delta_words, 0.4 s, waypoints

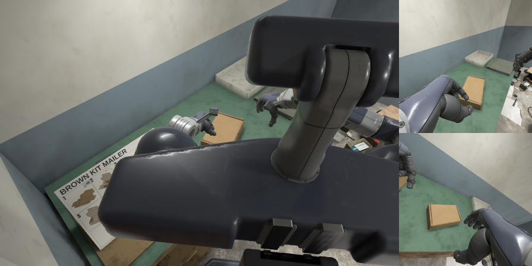R 248 652 679, -2 100 6, -37 -7 93, 66, tips 15 7 124, 21 87 126, 4 88 125, -12 88 121, -28 89 109. L 43 679 634, 54 83 14, 20 4 -98, 5, tips 15 -32 125, 16 -61 126, 6 -43 74, -10 -40 66, -21 -39 59. Base. Camera 1840, -1 74 67, 100 1 0

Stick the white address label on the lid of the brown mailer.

R left 1 tipaway 0 close 1t500500500i500500500m500500500r500500500l500499500 L left 20 up 1 away 5 tipnear 2 ccw 3 tipright 1 open 2t500502500i499497500m500500499r500500500l500500500
